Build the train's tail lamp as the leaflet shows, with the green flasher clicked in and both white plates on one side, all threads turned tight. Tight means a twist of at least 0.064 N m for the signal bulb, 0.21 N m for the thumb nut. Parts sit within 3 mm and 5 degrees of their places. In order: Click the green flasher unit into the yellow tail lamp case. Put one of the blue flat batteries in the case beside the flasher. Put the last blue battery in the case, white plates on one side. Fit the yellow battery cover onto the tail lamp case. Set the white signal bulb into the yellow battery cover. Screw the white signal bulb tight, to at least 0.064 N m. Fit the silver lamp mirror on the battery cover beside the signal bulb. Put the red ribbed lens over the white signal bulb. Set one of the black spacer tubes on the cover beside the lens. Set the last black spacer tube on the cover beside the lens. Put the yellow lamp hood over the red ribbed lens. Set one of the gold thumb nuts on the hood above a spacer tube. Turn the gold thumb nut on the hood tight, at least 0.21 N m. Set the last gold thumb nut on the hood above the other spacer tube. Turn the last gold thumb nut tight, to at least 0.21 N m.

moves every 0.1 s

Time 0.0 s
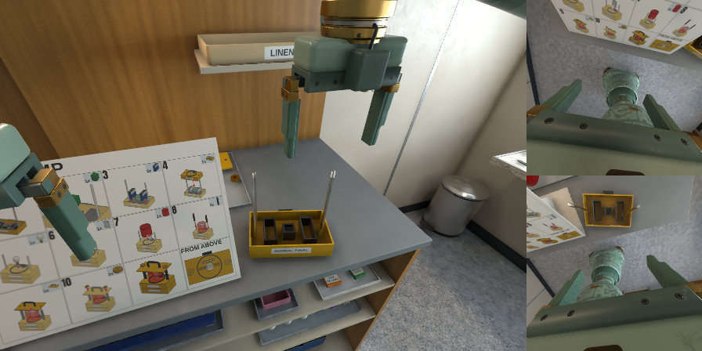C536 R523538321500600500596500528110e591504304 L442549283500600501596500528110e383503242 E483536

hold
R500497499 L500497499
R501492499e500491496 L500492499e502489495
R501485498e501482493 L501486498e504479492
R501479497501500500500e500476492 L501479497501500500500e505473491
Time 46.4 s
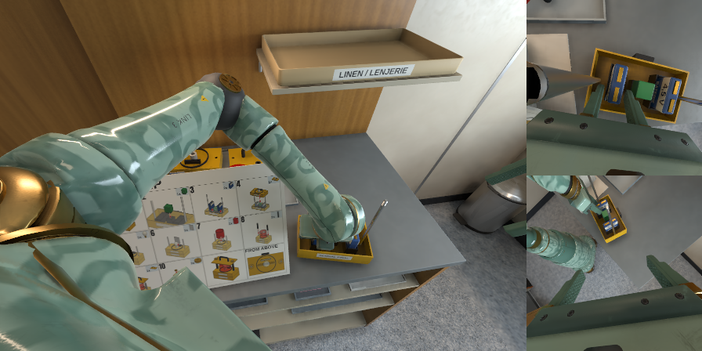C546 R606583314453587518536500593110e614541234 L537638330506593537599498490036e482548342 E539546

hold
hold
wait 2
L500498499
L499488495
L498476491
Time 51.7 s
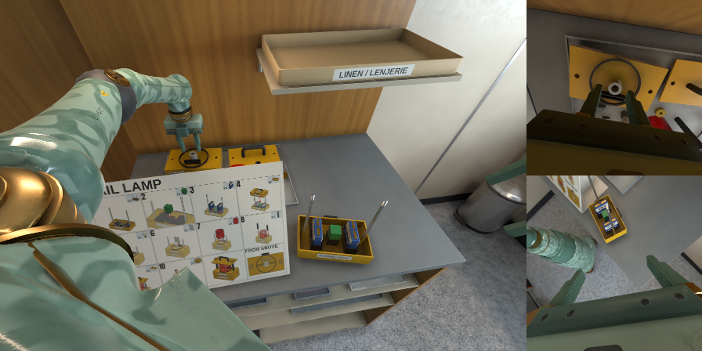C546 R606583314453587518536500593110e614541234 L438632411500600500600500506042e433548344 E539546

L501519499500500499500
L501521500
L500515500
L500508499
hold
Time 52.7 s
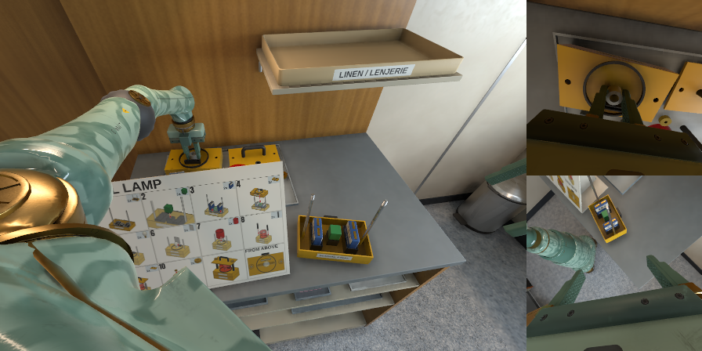C546 R606583314453587518536500593110e614541234 L439640411501600500600499506026e438556344 E539546

hold
hold
L500488499e487492499
L502474498500502500500
L508460494500509498500
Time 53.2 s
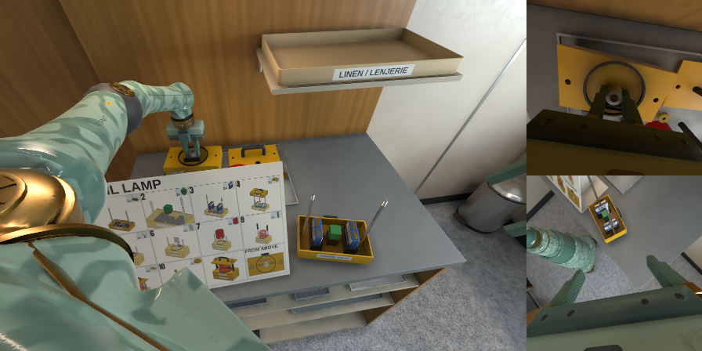C546 R606583314453587518536500593110e614541234 L439635410500600500600500505026e433552343 E539546

L515454486499517497500
L522453480498523496500
L526456477498527495500
L529458476498530495500
L530459475497531494500
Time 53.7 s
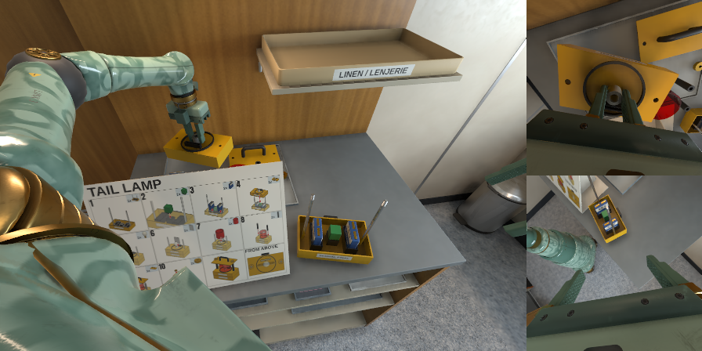C546 R606583314453587518536500593110e614541234 L450612401506600497593493463026e417538339 E539546

L530460474497532494500
L530461474497532495500
L531461474498532495500
L531461474498532494500
Re500501500 L531461473497532494500e505487502
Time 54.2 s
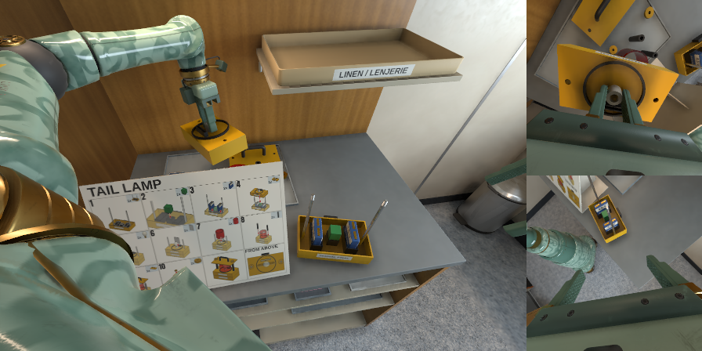C546 R606583314453587518536500593110e614541234 L466592387511599489555484418026e414534337 E539546

L531462473497532495500
L531464472499533496500
L531467471500533496500
L532472470500532496500
L533477469502532497500
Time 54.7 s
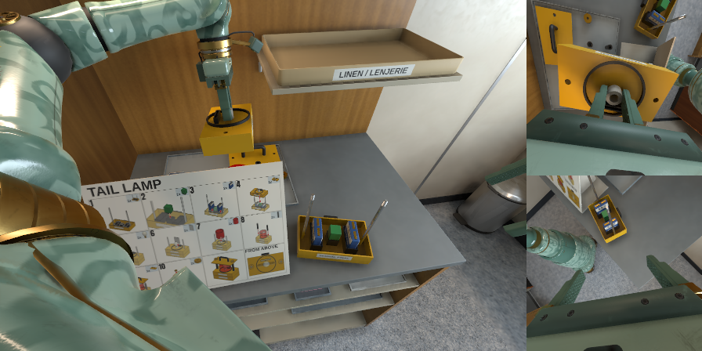C546 R606583314453587518536500593110e614542234 L480575374510598482505482402026e419528339 E539546

L534483468504532498500
L536487468505532499500
L539491471505532500500
L542494474504532501500e535487509
L544495477504531501500
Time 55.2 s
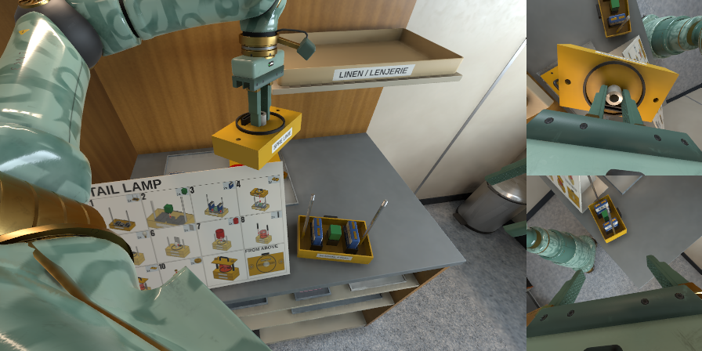C546 R606583314453587518536500593110e614542234 L502568357500599488443490418026e433523343 E539546

L546496478504531502500
L547497479504531502500
L548498480505531502500
L548500479505531501500
L548503479504531501500
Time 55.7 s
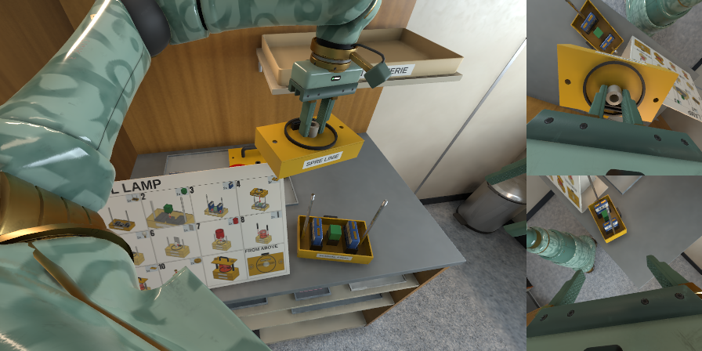C546 R606583314453587518536500593110e614542234 L527568346492600499407492463026e459520345 E539546

L544509479502528499500
L540516478500525497500
L532526478499520495500
L525535480497516494500
L515539486497510496500
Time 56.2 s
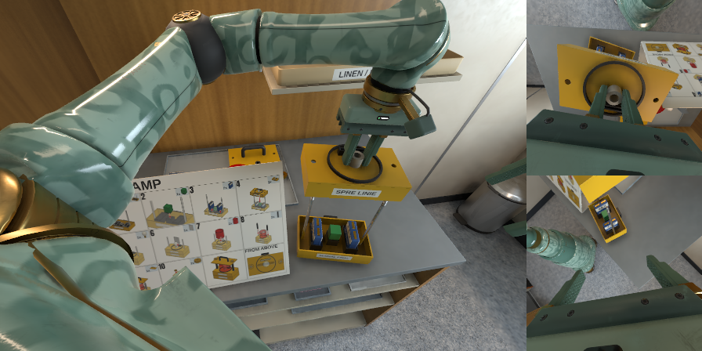C546 R606583314453587518536500593110e613542234 L547579334498600502400498506026e477531344 E539546

L507539493498504498500
L502535497499501498500
L499528499500500499500
L498517500
L499507500
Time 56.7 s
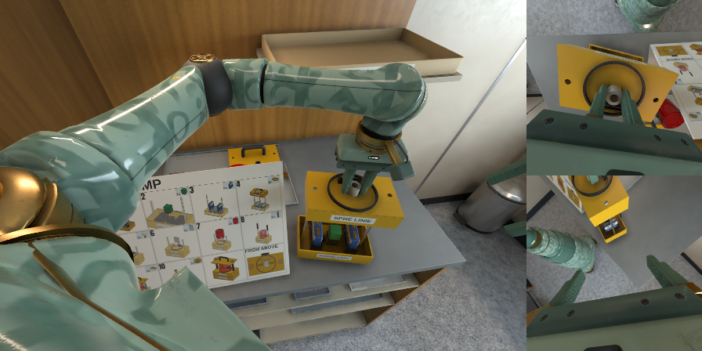C546 R606583314453587518536500593110e614542234 L549596332500600500401500510026e478543344 E539546

L499502500
hold
hold
hold
hold
Le500495500
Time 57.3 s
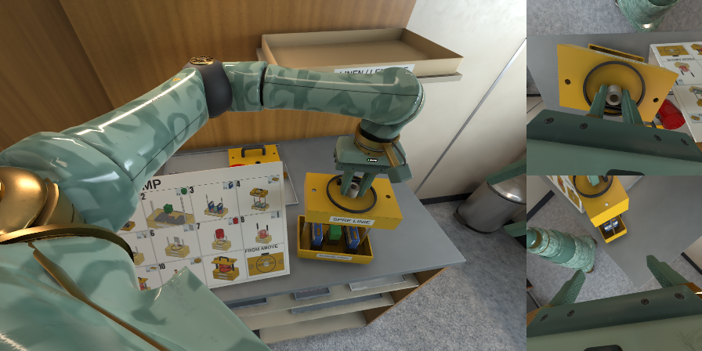C546 R606583314453587518536500593110e614542234 L549597332500600500401500510026e477543344 E539546

Le499484501
Le502475500
Le502473499
L500497500e501473498
Le502475497
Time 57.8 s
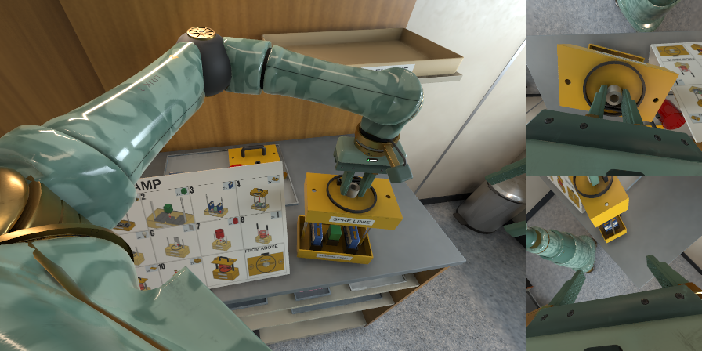C546 R606583314453587518536500593110e614542234 L549597332500600500401500510026e478532343 E539546

hold
L499498500
hold
hold
hold
L500499499
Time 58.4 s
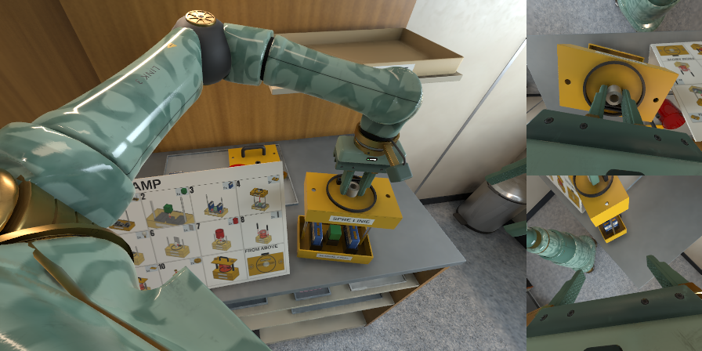C546 R606583314453587518536500593110e614542234 L549596333500600500401500510026e478529343 E539546

L500501498
L500503497
L500504498
L500504499
L500504500
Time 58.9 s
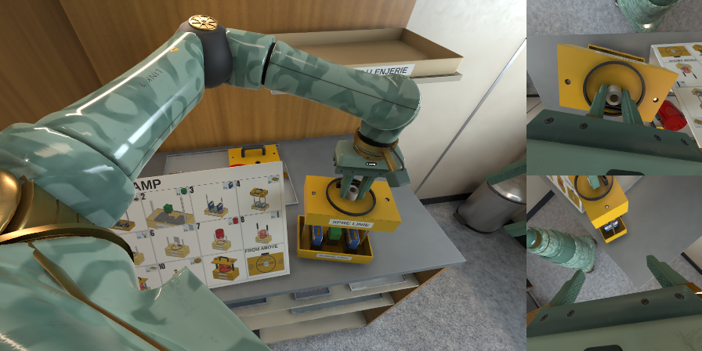C546 R606583314453587518536500593110e614542234 L549599332500600500401500510026e479530343 E539546

L500503499
L499503499
L499504499
L499504500
L500504500
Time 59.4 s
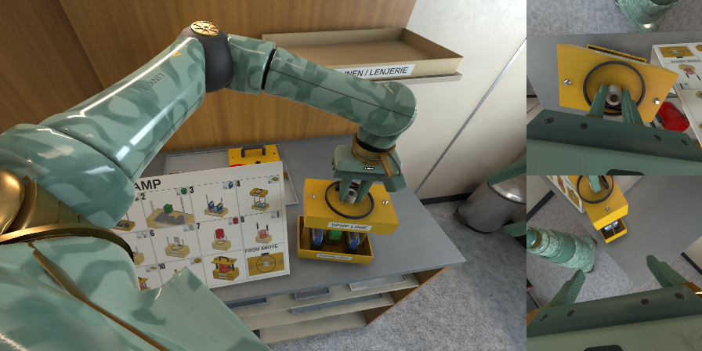C546 R606583314453587518536500593110e614542234 L549602332500600500401500510026e479532343 E539546

L500504500
L500504499
L499503499
L499502499
hold
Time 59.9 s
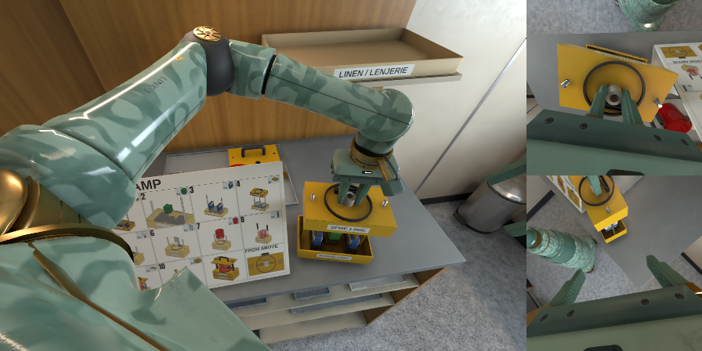C546 R606583314453587518536500593110e614542234 L549604332500600500401500510026e479533343 E539546

hold
L500499499
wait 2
L499509500
L499520500
L500532500
L500538500
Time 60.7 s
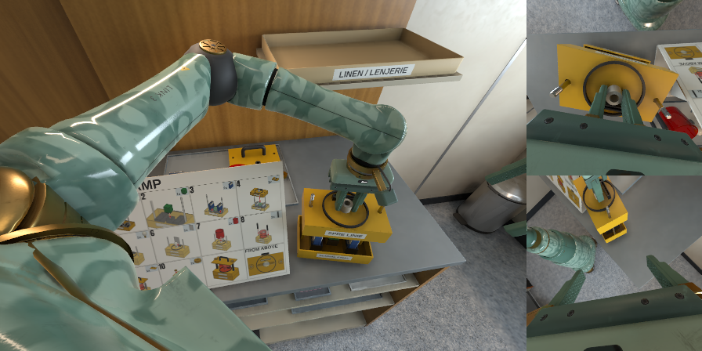C546 R606583314453587518536500593110e614542234 L549613332500600500401500510026e480539343 E539546

L499539499
L499534499
L499524499e503513497
L499515499e503507498
L500507499e501503499
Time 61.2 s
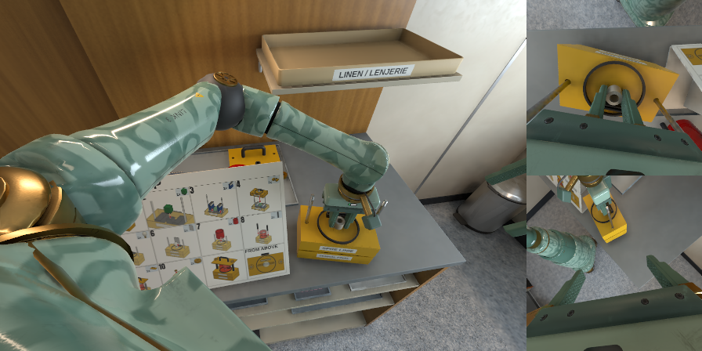C546 R606583314453587518536500593110e614542234 L549629332500600500401500510026e482549341 E539546

L500503500500500500514
L499500500
hold
hold
hold
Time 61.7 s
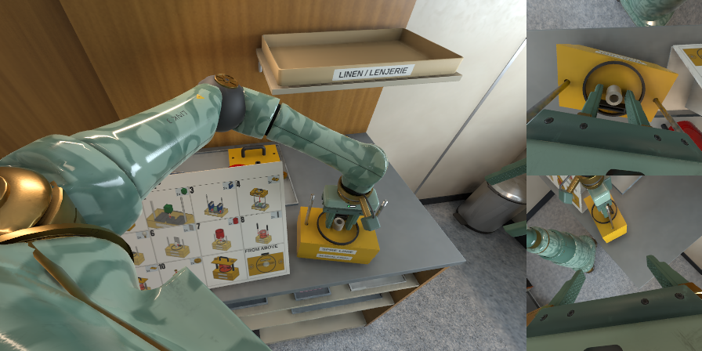C546 R606583314453587518536500593110e614542234 L549630332500600500401500510040e482549341 E539546

hold
L500486500
L499473501501500500500
L496465506502499500500
L491464512504497501515
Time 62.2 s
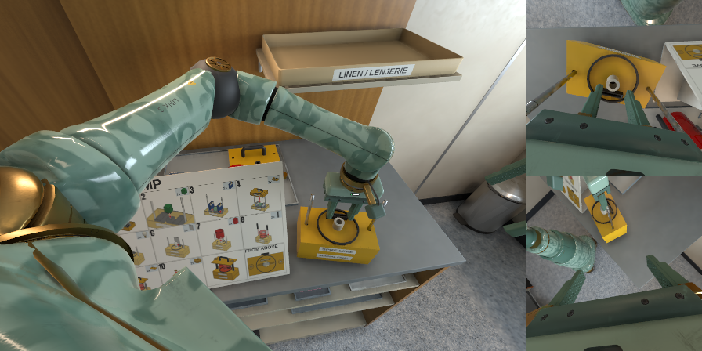C546 R606583315453587518536500593110e613542234 L549621333500600502400500510040e480543343 E539546

L483464524507494502500
L476467534510492502500
L470471540512490502500
L467475542514488503500
L466478541514488503500e477478502
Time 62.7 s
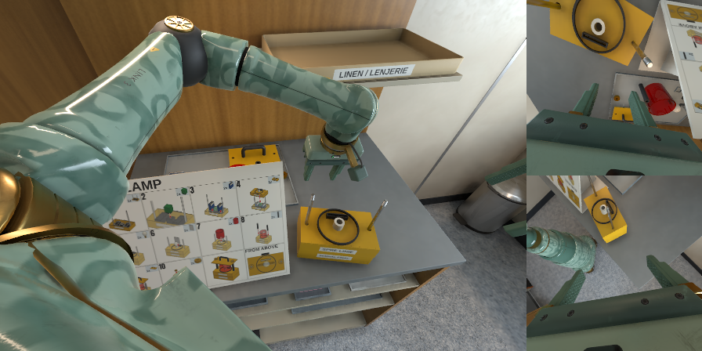C546 R606583314453587518536500593110e614542234 L534603353494597522400496491055e469531346 E539546

L465480539514487502500
L463484532514486501500
L461489525513486500500
L457495518510485499500
L454500514507484498500
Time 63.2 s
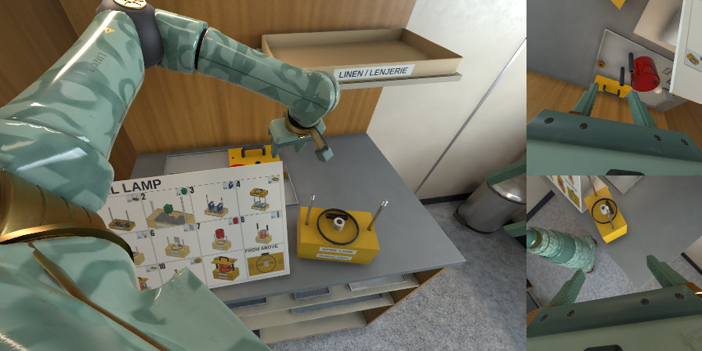C546 R606583314453587518536500593110e614542234 L513597368486591540407502465055e454524346 E539546

L451507513503483496500
L450513513499482495500
L451518513496483494500
L453520513495483493500
L455521512495483493500
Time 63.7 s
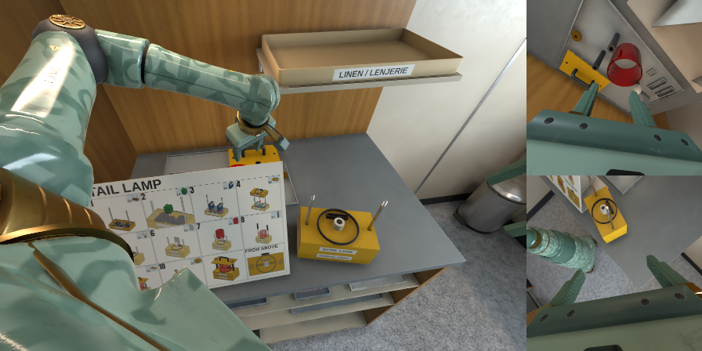C546 R606583314453587518536500593110e614542234 L487606375485594531423509436055e431530344 E539546

L456522512494483494500
L458522512494484493500
L459522511494484493500
L460523511493484493500
L462525510492484493500
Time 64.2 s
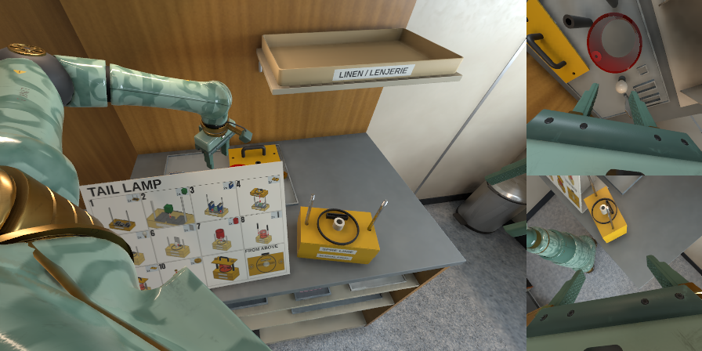C546 R606583315453587518536500593110e614542234 L465618382490598515447508416055e415537337 E539546

L467528507492485492500
L473529504492487493500
L482525501493490494500
L490520500495494496500e503504502
L496512499497497497500e504501503
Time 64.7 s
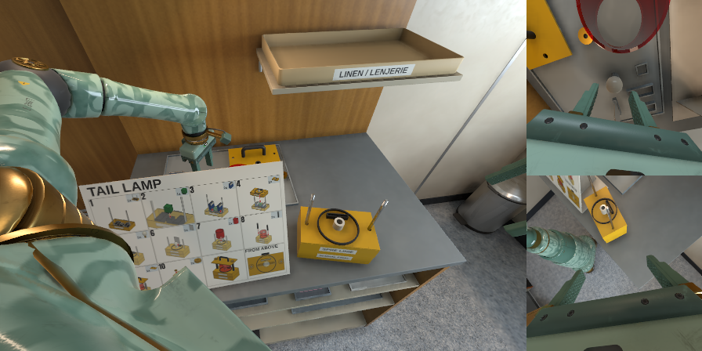C546 R606583314453587518536500593110e614541234 L455631384499600501464501407055e412541336 E539546

L499505499
hold
hold
hold
hold
L499509500
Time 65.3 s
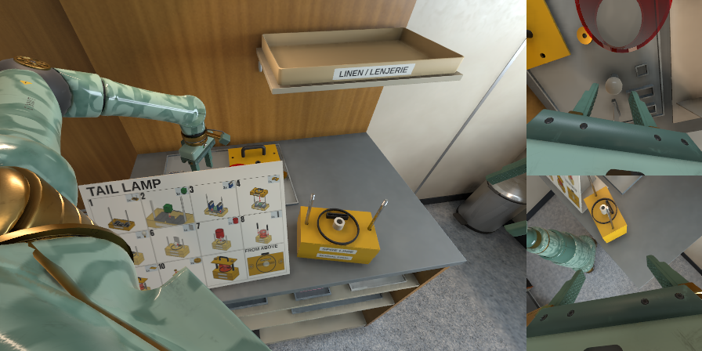C546 R606583314453587518536500593110e614541234 L454632383500600501465501406055e413541336 E539546

L499518500
L499523500e508511504
L499522500
L499517499
L500510500
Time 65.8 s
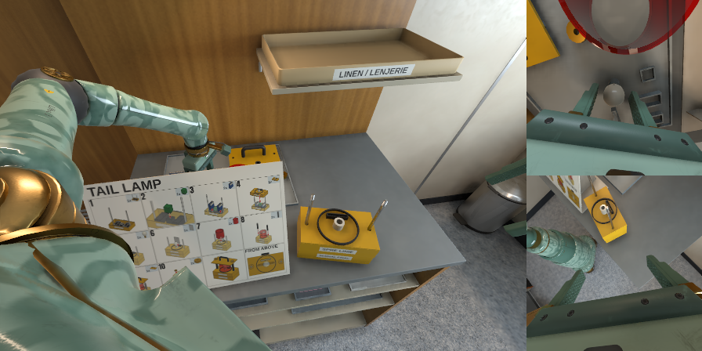C546 R606583314453587518536500593110e614542234 L454643383500600500465500406055e417545338 E539546

hold
hold
L500499499500500500474
hold
hold
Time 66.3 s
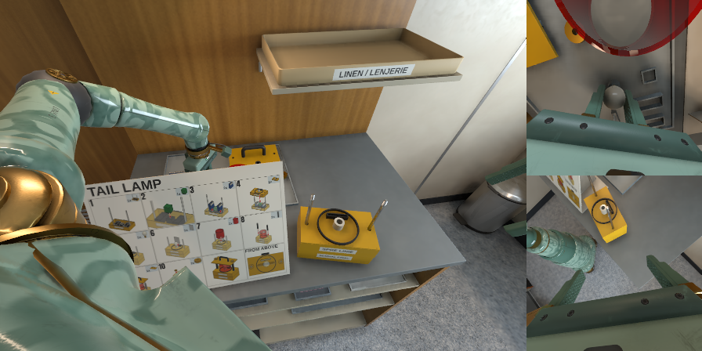C546 R606583314453587518536500593110e614542234 L454644384500600501465501406033e417546338 E539546

hold
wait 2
L500489500
L501477499500499500500
L505466497500496500500
L511460495500491499500
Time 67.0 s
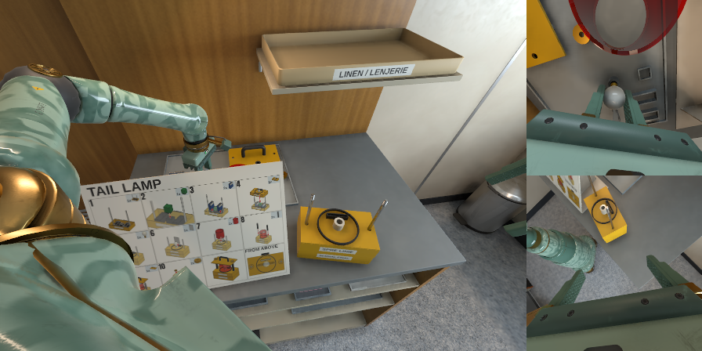C546 R606583314453587518536500593110e614542234 L455635383500600501467501406033e413543336 E539546

L521458492501484498500
L530459488501477497500
L538462486501472496500
L543466485501470495500
L547471484501469495500e514488509
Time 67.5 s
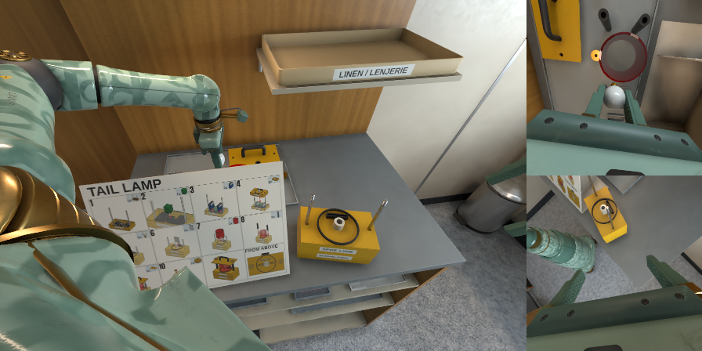C546 R606583314453587518536500593110e614542234 L469616378505600504504504400033e412538335 E539546

L548474484501468494500e517487510
L549476483501468494500e520486511
L549478483501469494500
L550481483500469495500
L550484482499470496500
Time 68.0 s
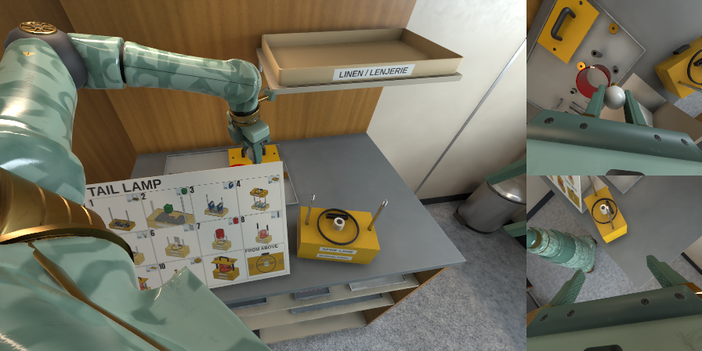C546 R606583314453587518536500593110e614542234 L498602368511599511563502422033e425531342 E539546

L550488481497471498500
L550493479496472500500
L548497475495473501500
L546500471495473501500e555485502
L544502467496474501500
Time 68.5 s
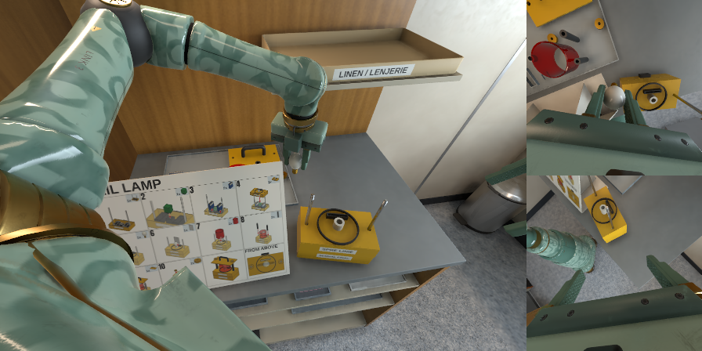C546 R606583314453587518536500593110e614542234 L524599355505600508593498463033e452522346 E539546

L542504465496475501500
L540508463496476501500
L538512463496476501500
L532516468497480500500
L525521475498484500500
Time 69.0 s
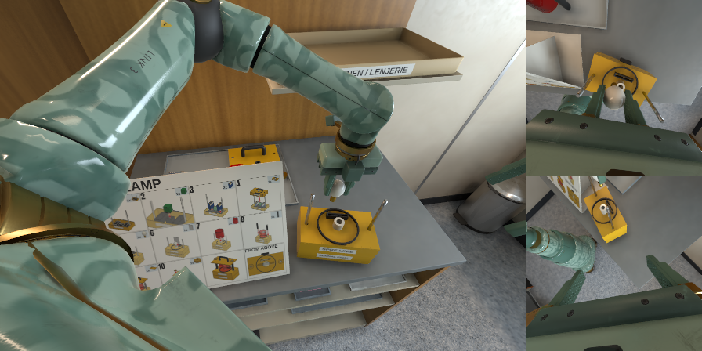C546 R606583314453587518536500593110e613541234 L545605337500600502600500506033e479521341 E539546

L515524485498490500500
L507524492499495499500
L502517497500498499500
L500509499
hold
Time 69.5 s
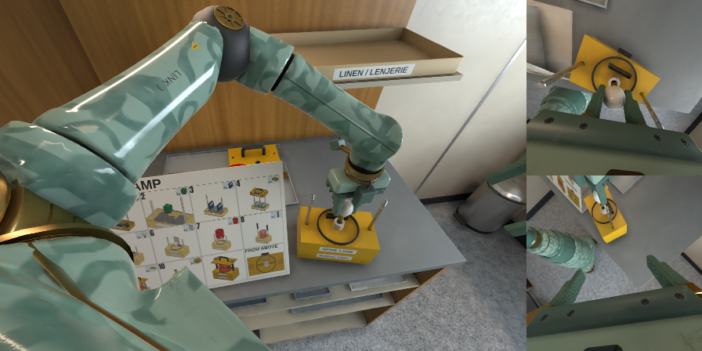C546 R606583314453587518536500593110e614541234 L549615332500600500599500516033e486527340 E539546

hold
L499499500
hold
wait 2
L500501500500500499500
L500502500500500498500
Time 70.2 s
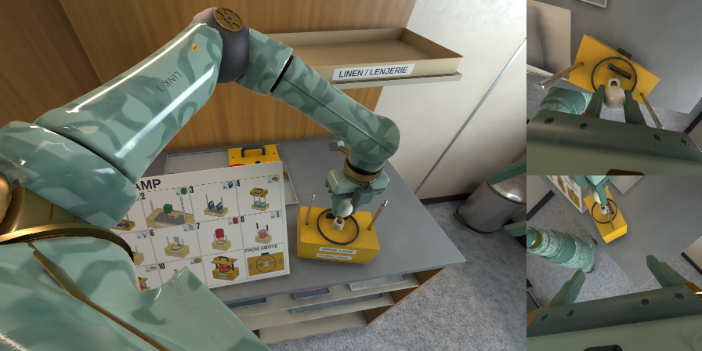C546 R606583314453587518536500593110e614541234 L549615332501600500599499516033e485527340 E539546

L499503500500500497500
L499504499
L500504499
L500505500
L500505500
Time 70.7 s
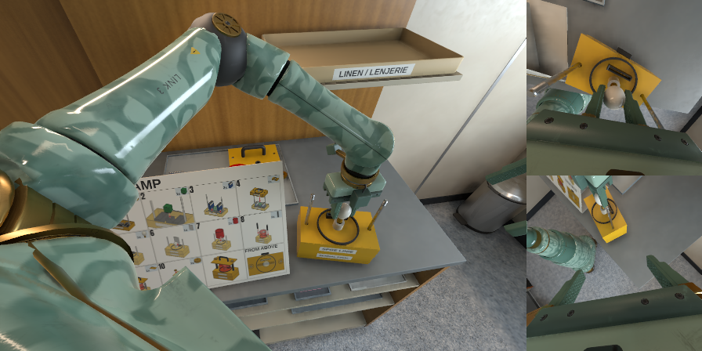C546 R606583314453587518536500593110e614541234 L549618332503600500599497516033e484528341 E539546

L499505500
L499504499
L500504499
L500504499
L500505500
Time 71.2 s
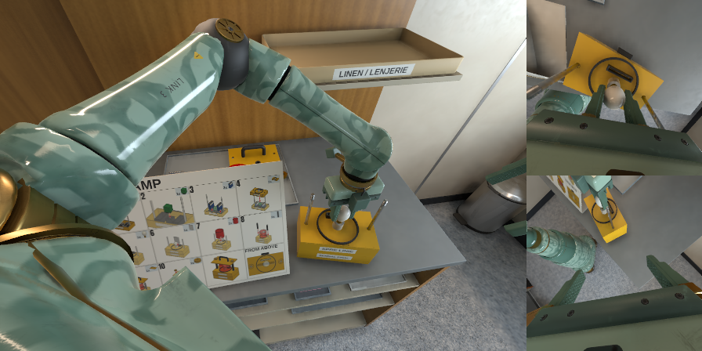C546 R606583314453587518536500593110e614541234 L549620332503600500599497516032e485530341 E539546

L500500500
hold
hold
hold
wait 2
L499500500500523500500
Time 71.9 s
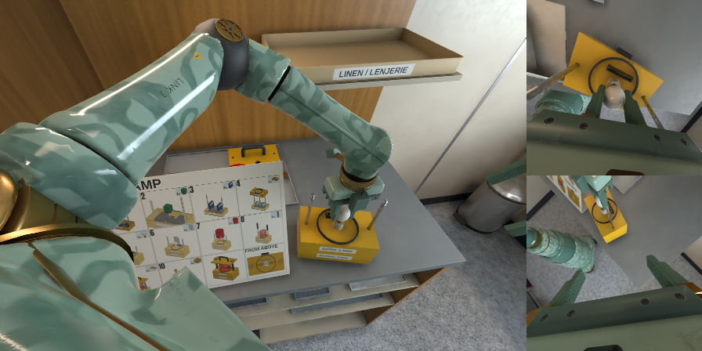C546 R606583314453587518536500593110e614541234 L549620332503600500599497516032e485530341 E539546

L500501500501547500500
L500501499501556500500
L500501499501557501500
L500501499502557501500
L500501499502554500500
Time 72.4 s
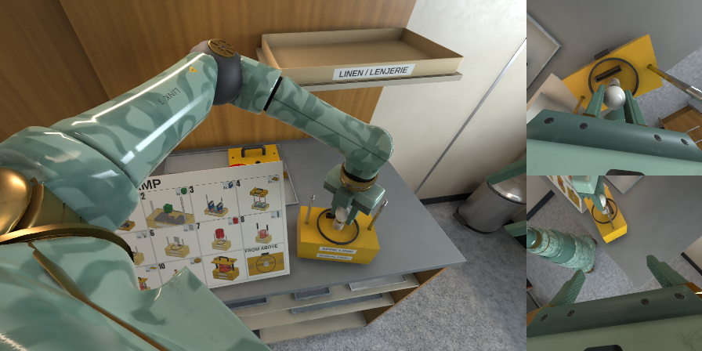C546 R606583314453587518536500593110e614541234 L549620332503600500570498428032e482537342 E539546

L500501499501541500500
L500501499501527500500
L500501499501520500500
L500501499500519500500
L500501499500519500500
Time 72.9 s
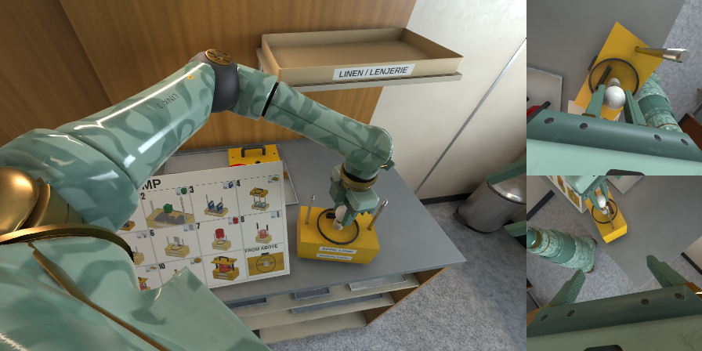C546 R606583314453587518536500593110e614541234 L550620332503600500519499402032e481541343 E539546

L500501499501521500500
L500501499501534500500e500504500
L500501499501548500500
L500501499501554500500
L500501498501556500500
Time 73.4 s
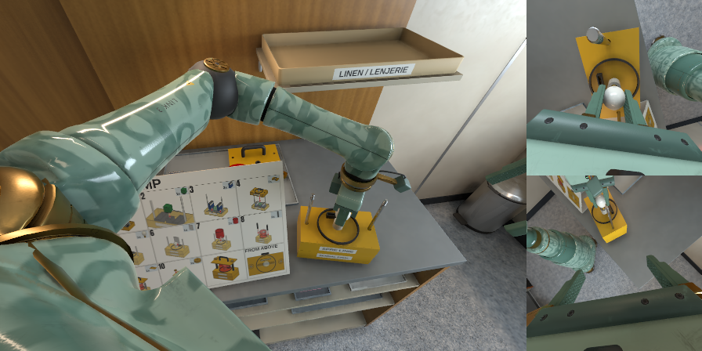C546 R606583314453587518536500593110e614541234 L550620332503600500454501411032e480544343 E539546

L500501498502556500500
L500501498501557499500
L500501498501557500500
L500501498501556500500
L500501498501556500500e498507499
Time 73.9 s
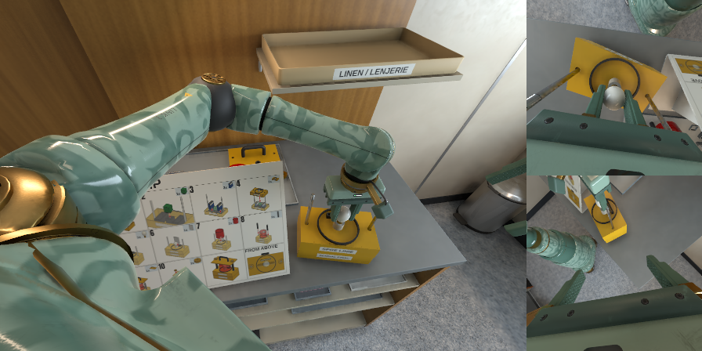C546 R606583314453587518536500593110e614541234 L549620332502600500400502506032e478550343 E539546

L500501498501556500500
L500501499501557500500
L500501499501557500500
L500501499501556500500
L500501499501556500500
